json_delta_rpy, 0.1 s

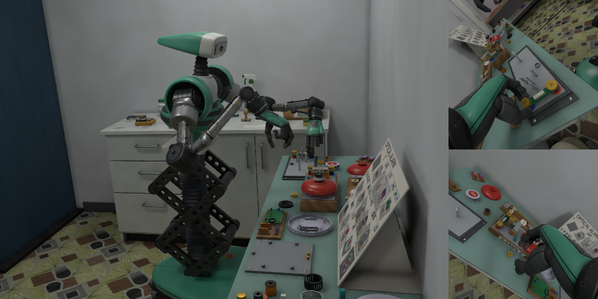R 430 -356 193, 0 0 -100, 100 8 0, 29, tips 15 25 124, 24 69 125, 7 70 126, -10 40 66, -22 39 59. L 521 59 44, 1 1 -100, 4 100 1, 22, tips 16 -29 124, 24 -65 125, 6 -66 124, -10 -40 62, -21 -40 56. Base. Camera 647 -1959 648, -25 93 -28, 97 24 -7

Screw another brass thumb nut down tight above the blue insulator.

{"left": {"position": {"x": -0.7, "y": -0.2, "z": 0.7}, "rotation": {"roll": 0.2, "pitch": -0.1, "yaw": 11.6}, "grip": 0.22, "thumb": {"thumb_x": -1.1, "thumb_y": -3.1, "thumb_z": 1.0}, "middle": {"middle_x": 0.0, "middle_y": 3.4, "middle_z": 0.9}, "ring": {"ring_x": 0.1, "ring_y": 0.0, "ring_z": 4.2}, "little": {"little_x": -0.3, "little_y": 1.0, "little_z": 3.9}}}
